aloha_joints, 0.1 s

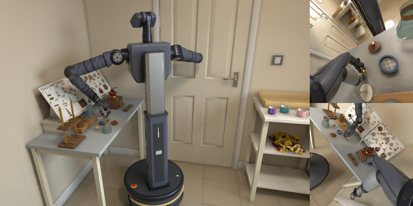R joints 61 60 -71 133 82 -58 -12, 360 -111 1047, 0 0 -100, 18 98 0, 96, tips 15 -12 123, 21 106 124, 4 106 125, -13 107 122, -28 104 102. L joints -3 78 -50 104 109 -46 -110, 224 347 798, 1 1 -100, 27 96 1, 9, tips 14 -34 124, 24 -59 126, 6 -57 125, -9 -40 58, -21 -40 53. Torso joints 806. Base. Camera -1475 399 1541, 90 -26 -36, -29 -96 -3
[-0.054, 1.356, -0.864, 1.808, 1.897, -0.801, -1.924, 0.10, 0.014, -0.034, 0.124, 0.024, -0.059, 0.126, 0.006, -0.057, 0.125, -0.009, -0.040, 0.058, -0.021, -0.040, 0.053, 1.056, 1.044, -1.239, 2.319, 1.426, -1.017, -0.202, 1.00, 0.015, -0.012, 0.123, 0.021, 0.106, 0.124, 0.004, 0.106, 0.125, -0.013, 0.107, 0.122, -0.028, 0.104, 0.102, 0.806, 0.000, 0.000, 0.000]

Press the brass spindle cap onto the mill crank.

[-0.058, 1.366, -0.862, 1.818, 1.904, -0.799, -1.923, 0.00, 0.017, -0.047, 0.119, 0.022, -0.050, 0.123, 0.006, -0.052, 0.123, -0.009, -0.041, 0.057, -0.021, -0.041, 0.052, 1.056, 1.043, -1.239, 2.319, 1.426, -1.018, -0.201, 1.00, 0.015, -0.012, 0.123, 0.021, 0.106, 0.124, 0.004, 0.106, 0.125, -0.013, 0.107, 0.122, -0.028, 0.104, 0.102, 0.806, 0.000, 0.000, 0.000]
